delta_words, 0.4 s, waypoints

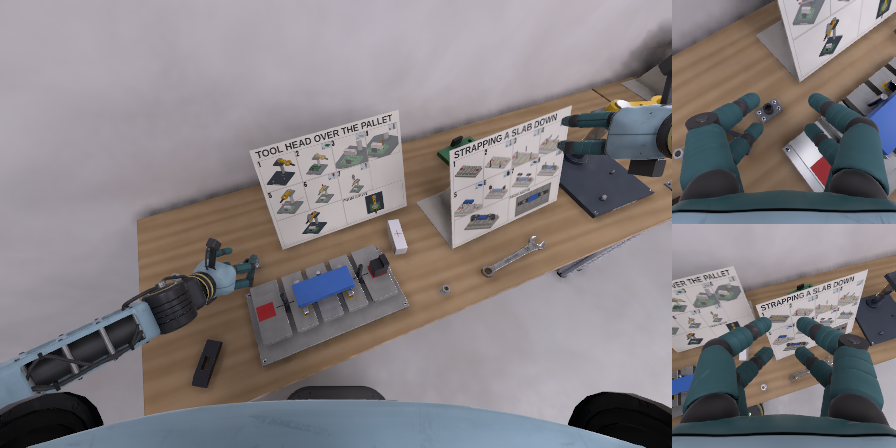R 389 319 377, -7 64 76, 100 0 9, 24, tips 19 -20 131, 19 20 131, -19 20 131, -19 -20 131. L -230 641 304, 20 69 69, 96 1 -28, 48, tips 19 32 131, 19 -32 131, -19 -32 131, -19 32 131. Base. Head 0 57. Camera 1587, 0 84 54, 100 0 0

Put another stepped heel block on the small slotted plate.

R left 1 up 1 tipaway 0 close 1i500500500m500500500r500499500 L left 158 down 18 near 69 tipnear 19 cw 8 tipleft 7 open 1t500500500i500499500m500500500r500501500 B500500500
